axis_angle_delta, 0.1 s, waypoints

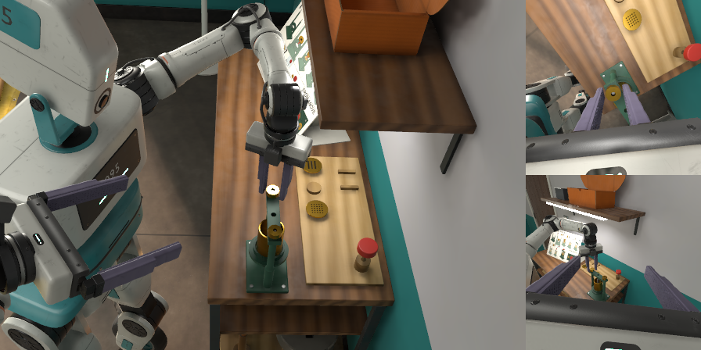R 330 -170 535, 46 85 -27, 87 -49 -7, 128. L 400 222 222, 0 0 -100, 100 1 0, 37. Base. Camera 624 -578 1154, -21 65 -73, 93 37 7

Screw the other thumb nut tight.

right position: 0.0 0.0 -0.1
left position: -0.1 0.0 0.0; rotation: -0.06 0.16 -0.99 0.3; gripper: 0.0
base: 0.0 0.0 0.0
